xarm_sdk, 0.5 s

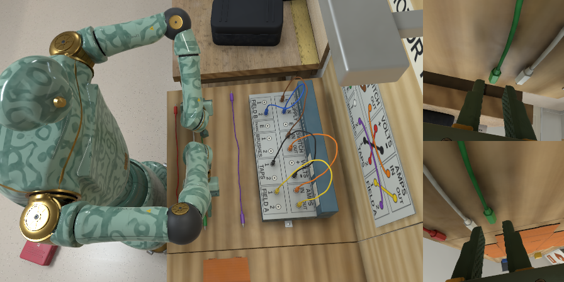R 414 -188 39, -1 -70 -71, 100 0 -1, 23. L 413 230 39, 1 70 -71, -100 1 0, 23. Base. Camera 513 -391 1109, -5 39 -92, 100 -6 -8
right.set_servo_cartesian([414.1, -188.3, 39.4, -179.1, 44.6, 90.7])
right.set_gripper_position(177)
left.set_servo_cartesian([412.9, 229.9, 39.2, -179.6, 44.7, -90.3])
left.set_gripper_position(177)
base.move(0.0, 0.0, 0.0)

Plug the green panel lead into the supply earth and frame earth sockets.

right.set_servo_cartesian([411.9, -201.0, 15.4, -179.2, 44.6, 90.8])
left.set_servo_cartesian([413.0, 244.9, 15.9, -179.7, 44.7, -89.8])
